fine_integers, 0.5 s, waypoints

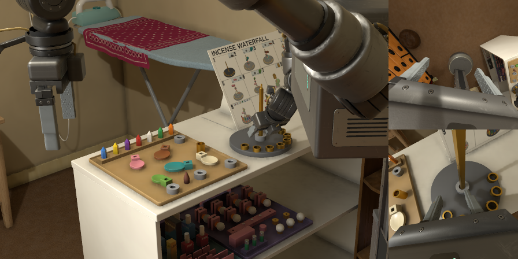R 162 -693 847, 30 -63 -71, -90 -43 0, 53. L 547 285 1301, 0 0 -100, 0 -100 0, 110. Camera 310 1188 1688, 3 -91 -40, -100 -2 -3
16185,-69318,84720,21829,-13809,8969,5285,54726,28540,130115,-31415,4,9,11000

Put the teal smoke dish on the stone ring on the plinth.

28062,-61068,85720,27421,-5202,11078,3893,54745,28538,130091,-31421,-58,10,11000
